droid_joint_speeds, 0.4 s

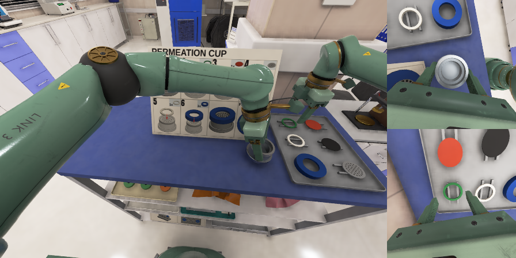R joints 104 46 -93 70 -123 110 -110, 595 -359 961, -1 0 -100, -99 -13 1, 67. L joints 109 -10 -104 71 141 -70 156, 431 -191 955, -19 -38 -91, -90 43 1, 67. Torso joints 274. Base. Camera 172 4 1308, 67 5 -74, 7 -100 0

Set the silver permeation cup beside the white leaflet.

[0.00, 0.00, 0.00, 0.00, 0.00, 0.00, 0.00, 0.39, -0.09, -0.07, -0.04, -0.08, -0.07, 0.05, -0.04, 0.49, 0.000, 0.000, 0.000, 0.000]
